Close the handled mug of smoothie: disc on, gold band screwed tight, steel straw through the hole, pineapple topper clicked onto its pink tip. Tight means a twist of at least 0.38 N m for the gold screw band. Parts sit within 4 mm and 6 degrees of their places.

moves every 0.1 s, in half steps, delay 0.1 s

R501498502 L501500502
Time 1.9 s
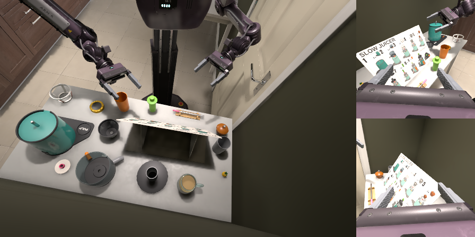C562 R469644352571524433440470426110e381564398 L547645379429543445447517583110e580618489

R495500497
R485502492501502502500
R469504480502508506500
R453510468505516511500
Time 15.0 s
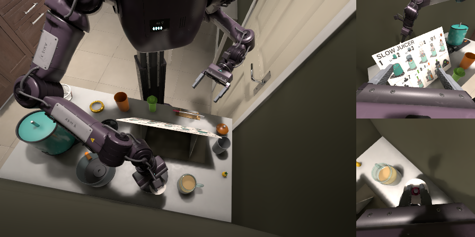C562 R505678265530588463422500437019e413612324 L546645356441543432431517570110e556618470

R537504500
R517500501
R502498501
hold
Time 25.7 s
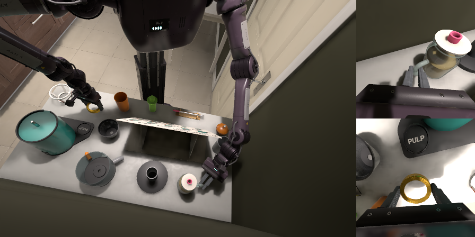C562 R413700364500600500405500531075e377567347 L552705268451561438421500561011e585621376

R541440409e497460520
R542442409
R545444410
R545446412
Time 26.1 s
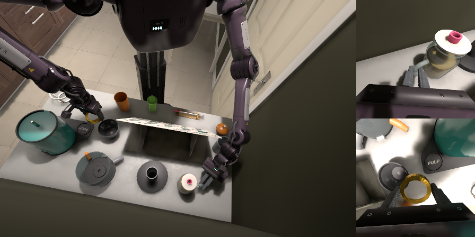C562 R423687343501600500405501531075e376556351 L552705268451561438421500561011e585621376

R550446413
R552444414
R555444416501498502500
R558444419
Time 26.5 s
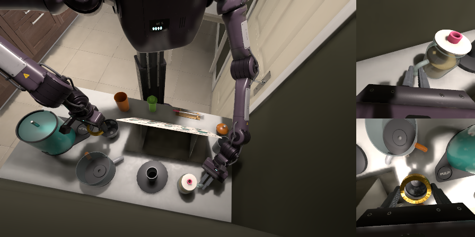C562 R434674323501600500405501531075e376561348 L552705268451561438421499561011e585621376

R559444423
R557448432
R552456443
R542466459e532530453
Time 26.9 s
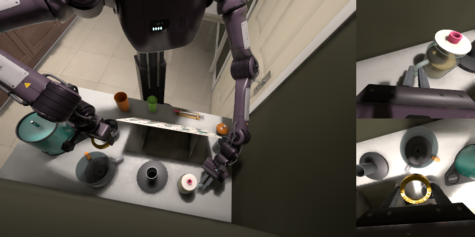C562 R447663306500600500405500531075e382573337 L552705268451561438421499561011e585621376

R533474472e528504459
R532476472e531486456
R537474469e534480453
R550466463e546470443
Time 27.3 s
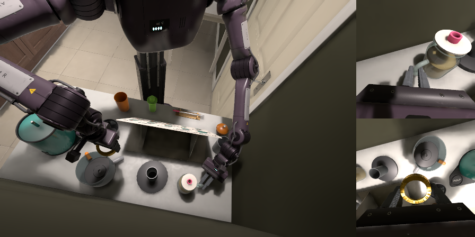C562 R454657298500600500405500531075e388575327 L552705268451561438421500561011e585621376

R565456457e560462435
R578452453498484501500e572456433 Le496498493
R586456459500458500500e580454438
R590460466500434500500e590440445
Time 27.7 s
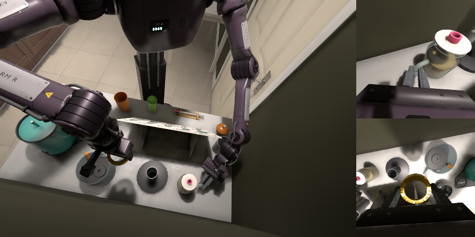C562 R470648288500600500402500521075e401567314 L552705268451561438421499561011e585621376

R594466473498416499500e597422455
R594476481498406499500e603414468
R590488489500404500500e604434477
R583500493500402500500e593470482
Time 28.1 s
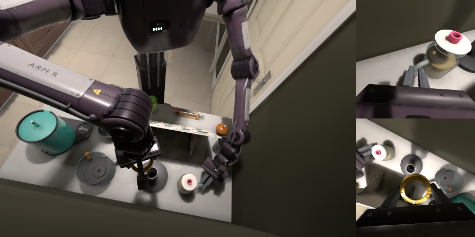C562 R490642282499600500410499457075e421551305 L552705268451561438421499561011e585621376

R580510498499402498500e583492485
R577520499499402498500e582506487
R574530497499402498500
R572540496499402498500
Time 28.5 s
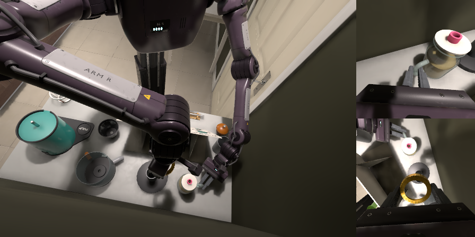C562 R508646280500600500465500406075e441547301 L552705268451561438421499561011e585621376

R569548495499402498500
R566558489500404500500
R563568482498404501500e591546507
R560570478499414498500e582560510
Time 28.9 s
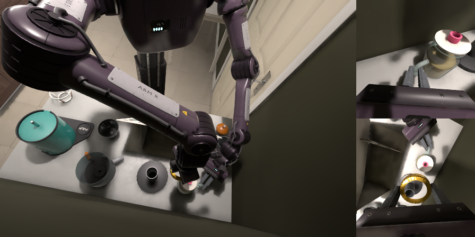C562 R524658278499600500538501408075e460550301 L552705268451561438421499561011e585621377

R550568477499432498500e570566513
R536554479499454498500
R523538485498478499500
R512520490498494499500
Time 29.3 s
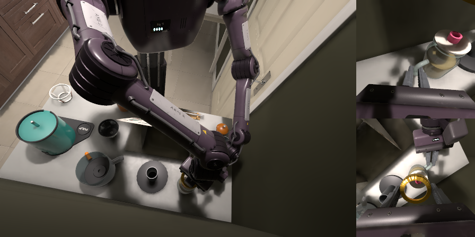C562 R534672273500600500575500434075e475562304 L552705268451561438421499561011e585621377

hold
hold
R497498503
hold
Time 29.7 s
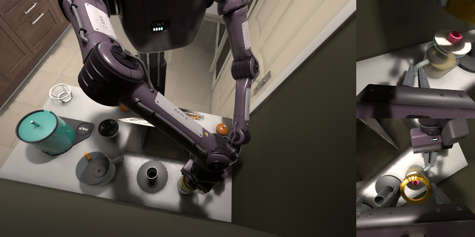C562 R535673272500600500576499435075e478565305 L552705268451561438421499561011e585621377

hold
hold
R495498504
hold
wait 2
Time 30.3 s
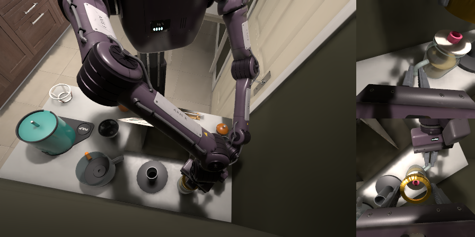C562 R535673272500600500576500435075e478565305 L552705268451561438421499561011e585621377

R498514501
R498530501
R498544501
R498550501
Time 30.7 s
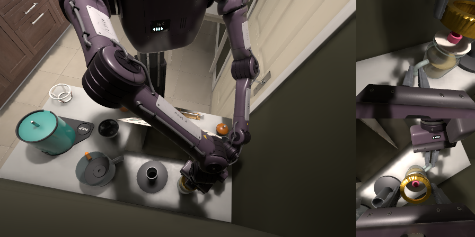C562 R535678271500600500576500435075e479567306 L552705268451561438421499561011e585621377

R499542502500500500500
R499528502500502500500
R497516503500516500500
R499506502500534500500
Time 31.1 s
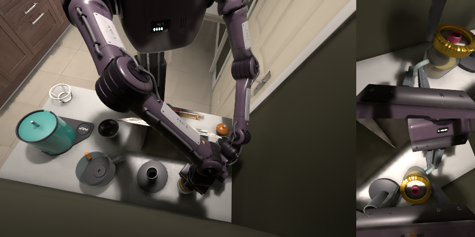C562 R535687271500600500574500433075e482575308 L552705268451561438421499561011e585621377

R499504502499560498500e497536503
R499504502499582498500
R496504501500594500500 L498498501499500498500
R497504503500598500500
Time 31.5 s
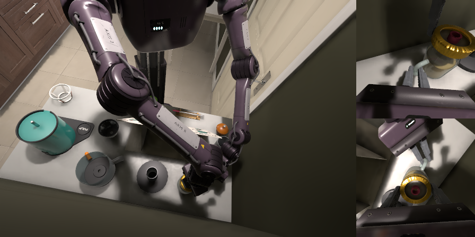C562 R535687271500600500533500405075e480580308 L552705268451561438421499561011e585621376

R497504503500598500500
R497504503500598500500
R497504503500598500500
R497504503500598500500
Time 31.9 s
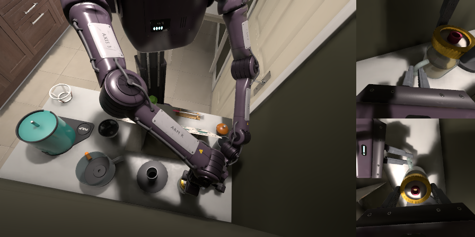C562 R535687271500600500459500409075e479584308 L552705268451561438421499561011e585621376

R495504504500598500500
R495504504500600500500
R495504504500600500500
R495504506500598500500
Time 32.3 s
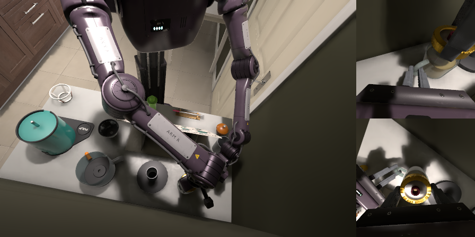C562 R535687271500600500408500461075e478588309 L552705268451561438421499561011e585621376

R497504505500598500500 L499498502
R497504505500598500500
R497504505500598500500
R497504505500598500500
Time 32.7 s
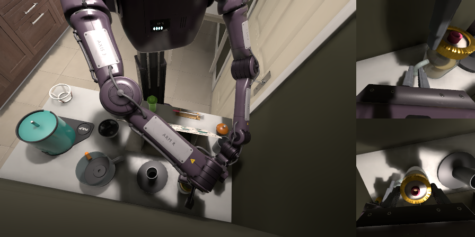C562 R535687271500600499406500535075e477592310 L552705268451561438421499561011e585621376

R497504505500598500500
R497504505502600499500
R497504505502600499500
R497504505500598500500
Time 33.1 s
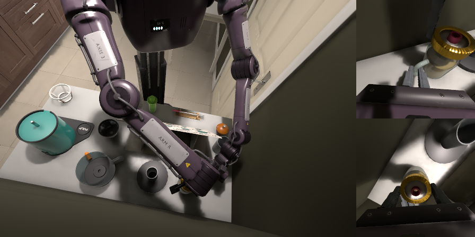C562 R534687271500600500455500590075e477595311 L552705268451561438421499561011e585621376

R497504505502598499500
R499504504502598499500
R499504504500594500500
R499504504502586499500
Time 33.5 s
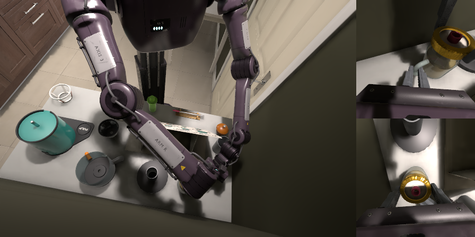C562 R534688271499600500528500596075e476597312 L552705268451561438421499561011e585621376

R499504504502562499500
R499504504499538498515
R499504504499520498500
hold
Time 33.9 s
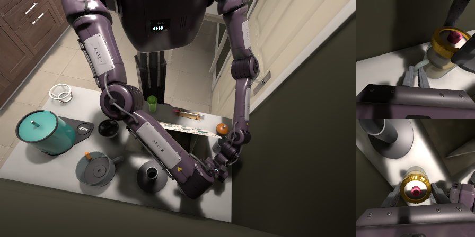C562 R534688271500600500564501577075e476599313 L552705268451561438421499561011e585621376

R499504504502502499500
hold
hold
hold
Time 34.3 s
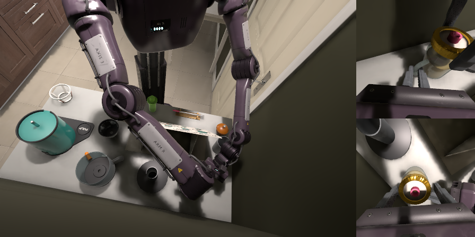C562 R535689271500600501565500576090e477599313 L552705268451561438421499561011e585621376

hold
hold
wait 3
R495496504
hold
